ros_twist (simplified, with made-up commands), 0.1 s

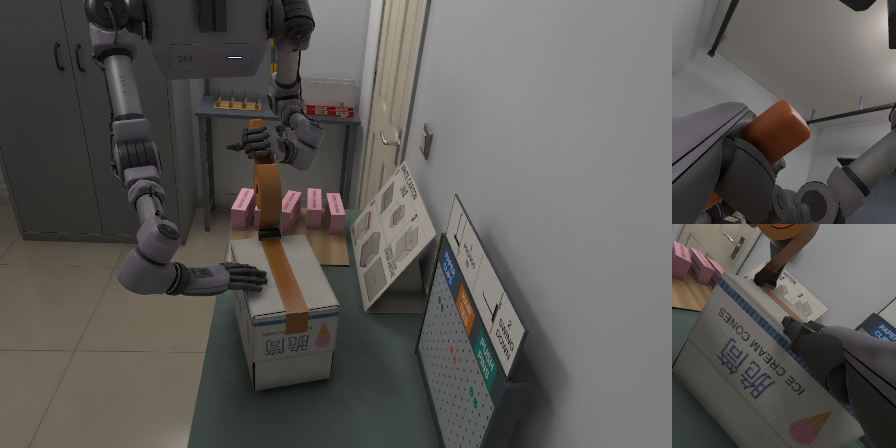R 524 -88 1019, -4 31 -95, -19 93 31, 30, tips 56 103 74, 30 142 97, 5 154 102, -20 144 99, -44 122 86. L 219 16 1263, -8 -100 -1, -67 6 -74, 6, tips 15 -10 124, 20 -33 77, 5 -29 77, -10 -25 73, -24 -27 77. Base. Camera 1408 -264 1803, -76 37 -53, 39 92 8

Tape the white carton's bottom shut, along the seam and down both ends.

right_twist: {linear: {x: 0.000, y: 0.000, z: 0.000}, angular: {x: 0.00, y: 0.00, z: 0.00}}
right_gripper: {position: 0.015}
right_thumb: {thumb_x: 0.000, thumb_y: 0.000, thumb_z: 0.000}
right_index: {index_x: 0.000, index_y: 0.000, index_z: 0.000}
right_middle: {middle_x: 0.000, middle_y: 0.000, middle_z: 0.000}
right_ring: {ring_x: 0.000, ring_y: 0.000, ring_z: 0.000}
right_little: {little_x: 0.000, little_y: 0.000, little_z: 0.000}
left_twist: {linear: {x: -0.112, y: 0.011, z: -0.042}, angular: {x: -0.06, y: -0.43, z: -0.01}}
left_gripper: {position: 0.006}
left_thumb: {thumb_x: 0.000, thumb_y: 0.000, thumb_z: 0.000}
left_index: {index_x: 0.000, index_y: 0.000, index_z: 0.000}
left_middle: {middle_x: 0.000, middle_y: 0.000, middle_z: 0.000}
left_ring: {ring_x: 0.000, ring_y: 0.000, ring_z: 0.000}
left_little: {little_x: 0.000, little_y: 0.000, little_z: 0.000}
cmd_vel: {linear: {x: 0.000, y: 0.000}, angular: {z: 0.00}}
